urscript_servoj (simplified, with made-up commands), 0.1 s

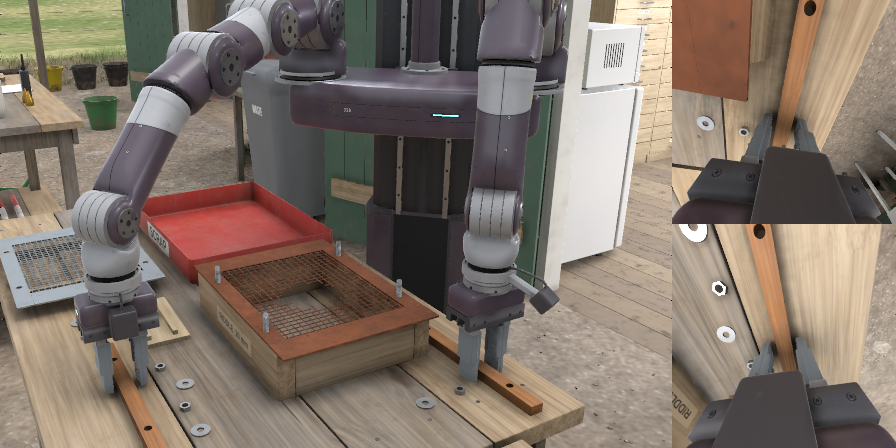R joints 10 92 -1 41 0 46 -55, 597 -285 16, 1 0 -100, 70 -71 1, 34. L joints -3 53 40 76 0 10 -132, 438 172 14, 1 0 -100, -71 70 -1, 34. Torso joints 882. Base. Camera 1310 212 532, -90 -26 -34, -27 96 0
right: servoj([0.1813, 1.6082, -0.0116, 0.7227, 0.0017, 0.8076, -0.9636])
right: rq_move(163)
left: servoj([-0.0484, 0.9267, 0.6952, 1.3237, 0.0069, 0.1782, -2.3078])
left: rq_move(163)
set_torso([0.882])
set_base([0.000, 0.000, 0.0000])

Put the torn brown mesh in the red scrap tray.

right: servoj([0.1811, 1.5961, -0.0084, 0.7332, 0.0018, 0.8065, -0.9634])
left: servoj([-0.0476, 0.9217, 0.6954, 1.3273, 0.0071, 0.1793, -2.3088])
set_base([0.000, 0.000, 0.0001])
